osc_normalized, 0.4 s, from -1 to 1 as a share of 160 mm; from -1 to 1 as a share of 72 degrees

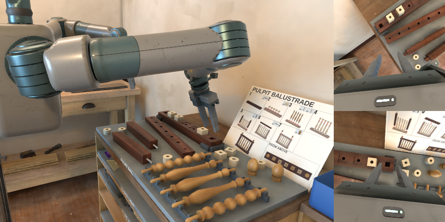R 700 -95 120, 38 0 -93, 0 -100 0, 54. L 539 359 218, 24 -11 -96, -42 -91 0, 60. Base. Camera 33 -869 497, 48 82 -30, 87 -50 3

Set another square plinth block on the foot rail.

[-0.074, -0.398, -0.160, 0.000, 0.000, 0.000, 0.16, 0.001, 0.000, 0.002, 0.000, 0.000, 0.000, 0.06, 0.000, 0.000, 0.000]
